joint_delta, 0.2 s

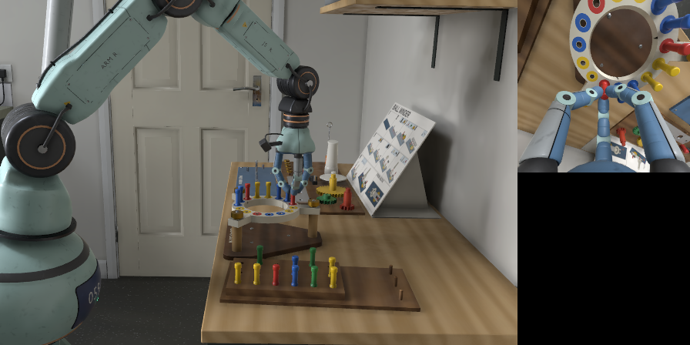R joints -27 29 91 -5 52 -67, 465 241 128, 0 1 -100, -10 99 1, 6, tips 0 -10 146, 10 6 146, -11 6 145. Torso joints 243. Base. Camera 350 -990 485, 2 97 -25, 100 -2 2

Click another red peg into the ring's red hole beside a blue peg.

R500491499501509499494t500502499i498499499m502499499 B500500500
